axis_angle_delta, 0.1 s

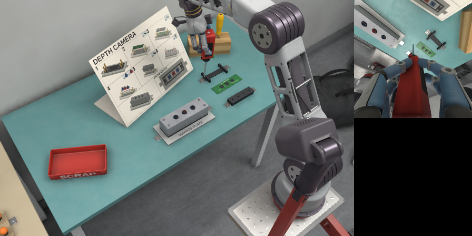R 864 -37 253, -25 -20 -95, 66 -75 -2, 10, tips 20 -8 143, 18 18 145, -18 30 145, -18 -22 146. Camera 92 653 1150, 50 -36 -79, -59 -81 0

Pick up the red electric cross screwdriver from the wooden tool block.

position: 4.3 -3.1 -0.1; rotation: -0.02 -0.02 1.00 18.0; gripper: 0.0; thumb: -0.2 2.2 -1.3; index: 0.0 -3.6 -2.1; middle: 0.0 -4.2 -1.9; ring: 0.0 4.1 -2.3
